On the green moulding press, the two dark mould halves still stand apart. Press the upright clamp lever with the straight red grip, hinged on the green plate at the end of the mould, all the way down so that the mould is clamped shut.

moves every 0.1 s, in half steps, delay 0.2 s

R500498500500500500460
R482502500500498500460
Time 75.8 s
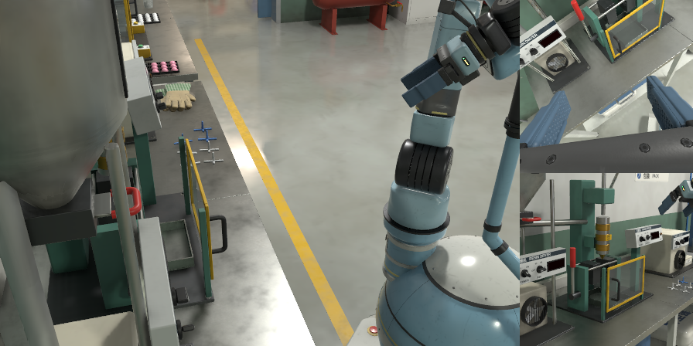C531 R566603495424565510522510597094e624571598

R453510501501494498460
R423518502503492499460
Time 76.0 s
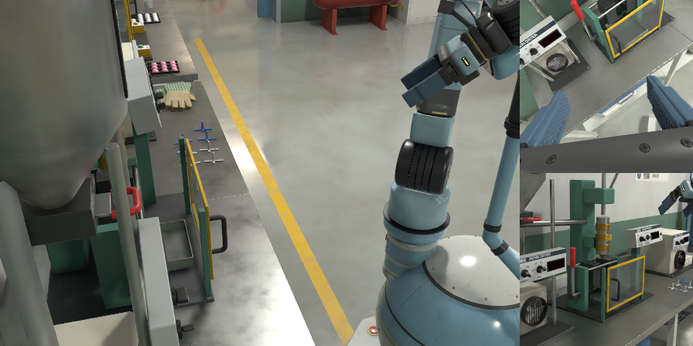C531 R565603495424565510522510597091e624571598

R408524501503490499460
R399526501504488497460
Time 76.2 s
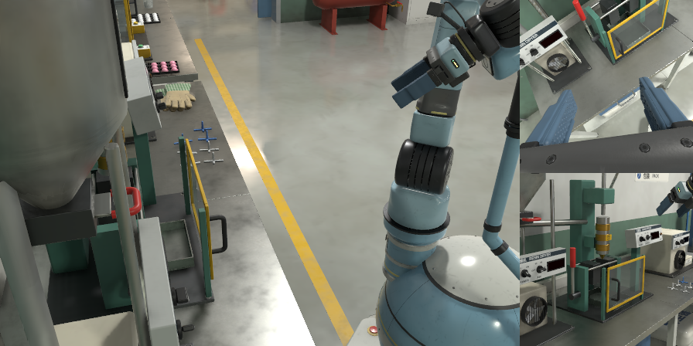C531 R559605495425565509519509598073e624571598

R395526504504486497460
R395526504503486499460
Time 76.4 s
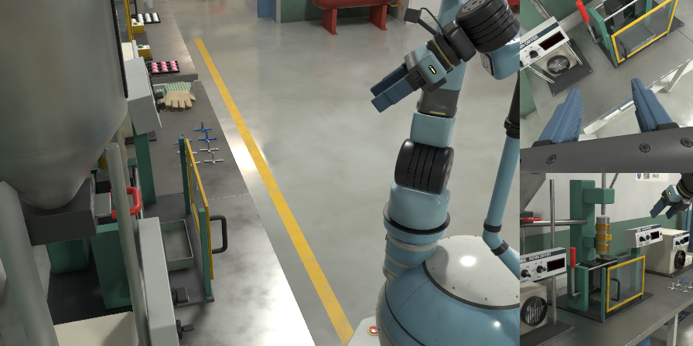C531 R549607495425565507516508598055e624571598

R397528505501488498460
R397526505501488498500
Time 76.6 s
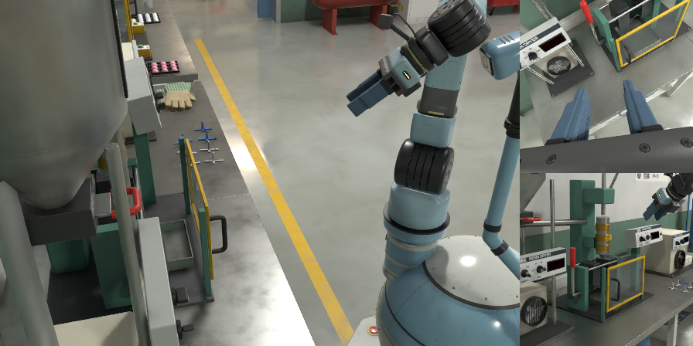C531 R538610495425566504511507599037e623571596

R395526504503488499500
R395526504503486499500
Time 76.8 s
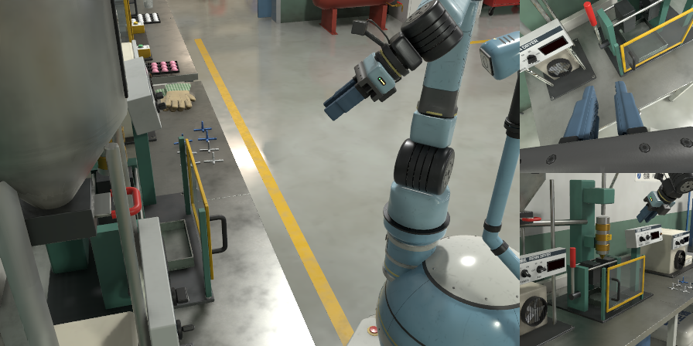C531 R527614496426567501507506600019e621570594

R395526504503486499500
R396526502503488499500
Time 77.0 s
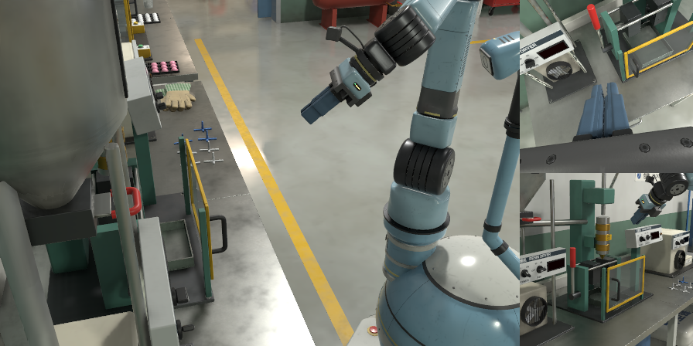C531 R516617496426567499503505600001e619570592

R397526500503488499500
R396526502501488498500
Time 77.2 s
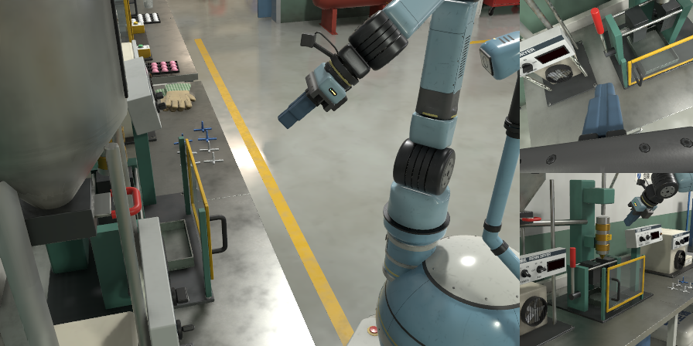C531 R505619497427568496498504600000e617569588

R396524502501488498500
R396524498503488499500
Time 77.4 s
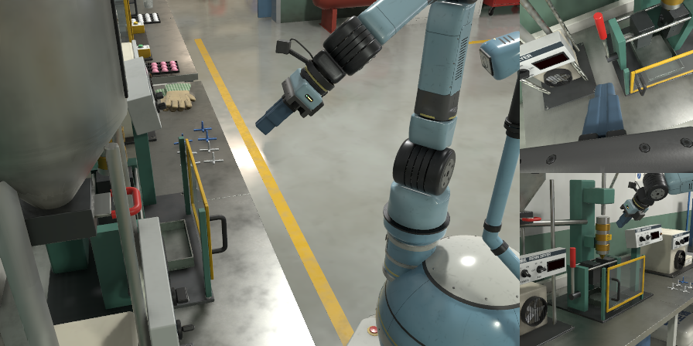C531 R494623497427568494494503600000e613569583

R396524498503488499500
R397522496503488499500
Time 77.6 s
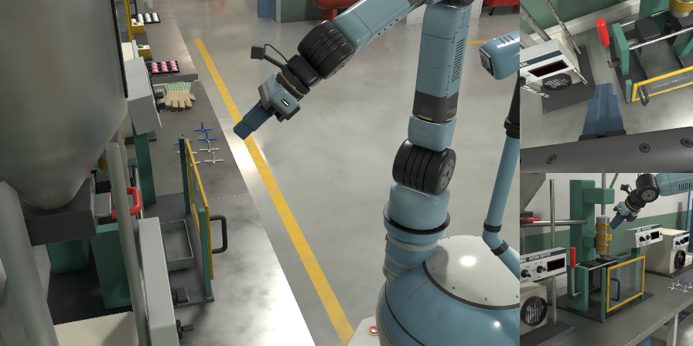C531 R483625497428569491490502599000e608569578

R400520495503488499500
R410518493503488499500
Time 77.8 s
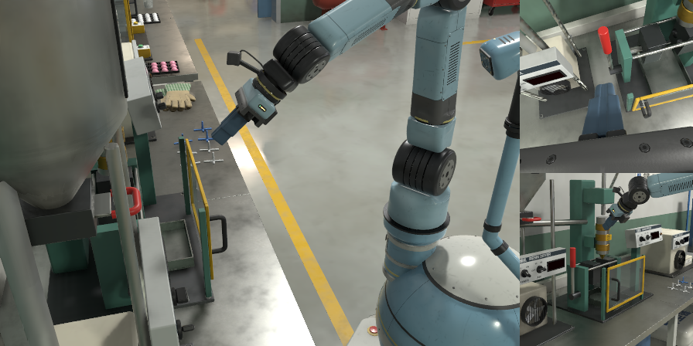C531 R472628497429570489486501599000e602569572

R423514493501490498500e452512454
R449508495500494500500
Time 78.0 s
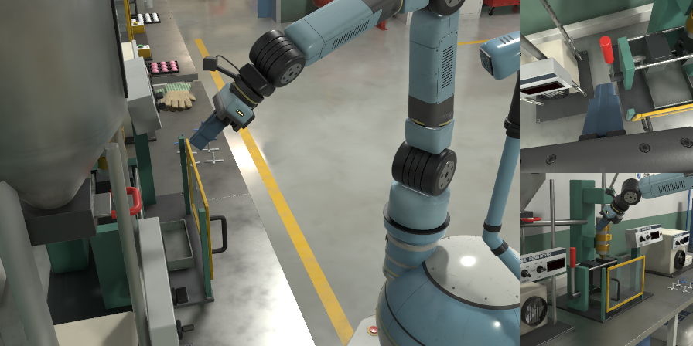C531 R465630497430570487482500598000e596570567

hold
R497498501
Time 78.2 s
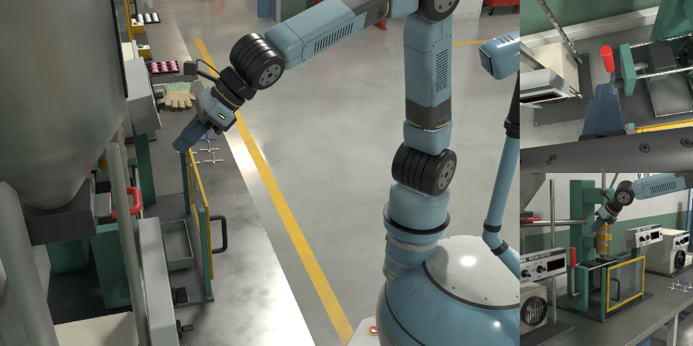C531 R454632496431571485478500598000e590571562

hold
hold
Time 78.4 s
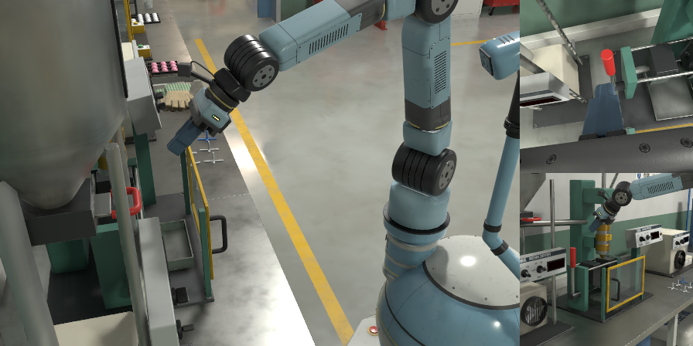C531 R453632496431571484478500597000e588572560

hold
hold
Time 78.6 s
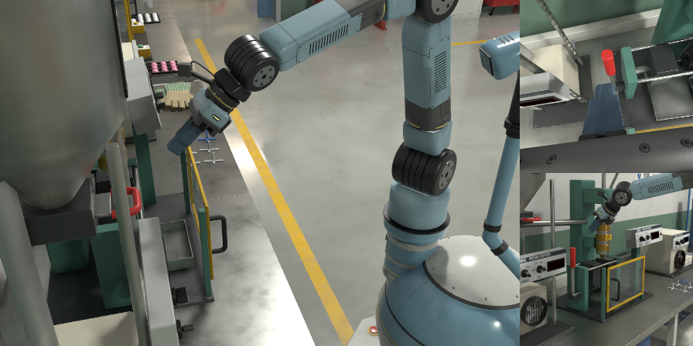C531 R453632496431571484478500597000e588572560

R503496499
R503494499
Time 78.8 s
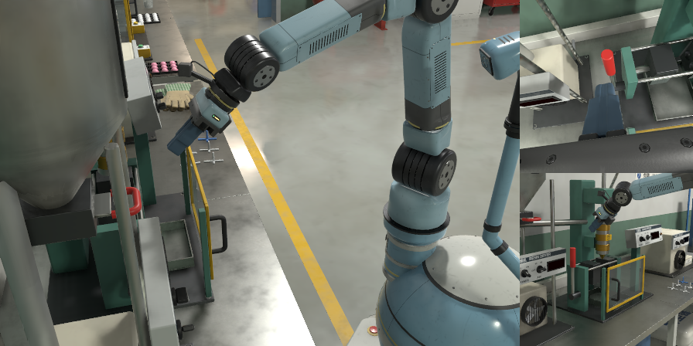C531 R453632496431571484478500597000e588572560

hold
hold
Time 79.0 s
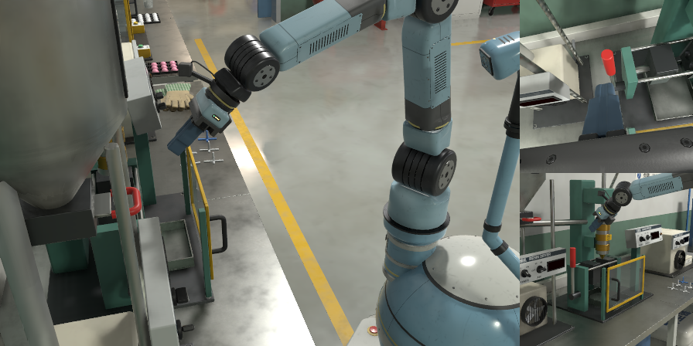C531 R453632496431571484478500597000e588572560

R496500498
R470510492501500498500
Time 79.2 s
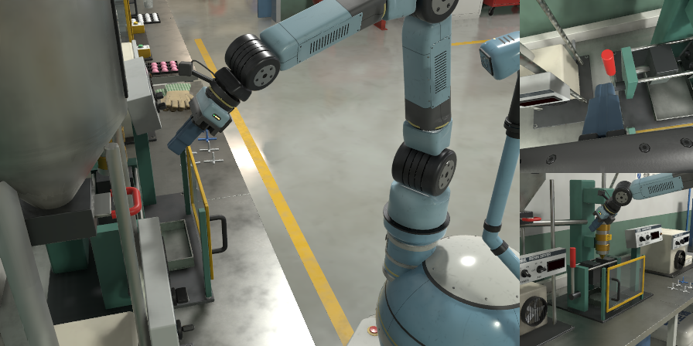C531 R453632496431571484478500597000e588572560

R438522485502500496500
R413534482500500496500
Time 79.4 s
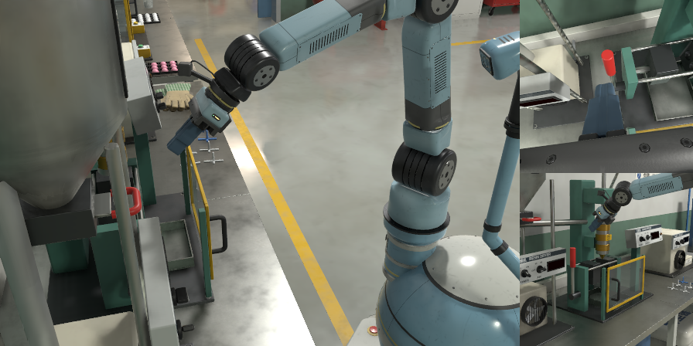C531 R453632496431571484478500597000e588572560

R405540480500498496500
R403548479500498496500
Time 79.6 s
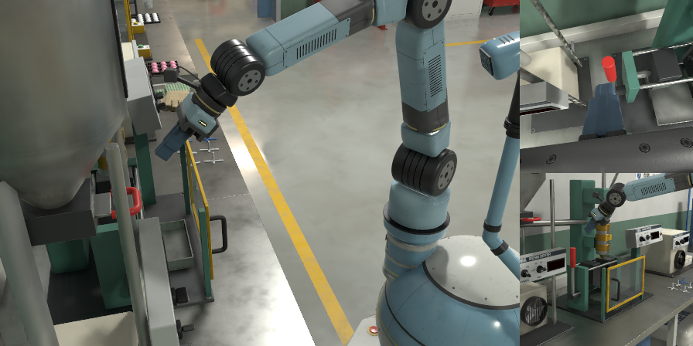C531 R445635494432572485478500597000e583574556

R410552480502500496500
R421554483502500496500
